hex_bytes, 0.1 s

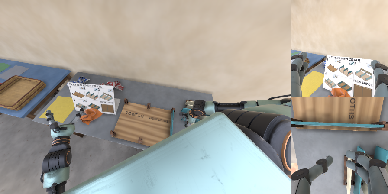R 305 717 267, 0 100 1, 14 -1 99, 25, tips 0 -22 146, 12 20 147, -12 21 146. L -421 468 237, -32 4 95, 94 17 31, 126, tips 0 75 145, 12 -74 147, -12 -74 147. Base. Head -25 55. Camera 903, 0 82 57, 100 0 0

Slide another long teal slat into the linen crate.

7E57FD7FF7FF7F982ACCF800800800800800800800800800800800800800800800000800800800800800800800800800800800800800800
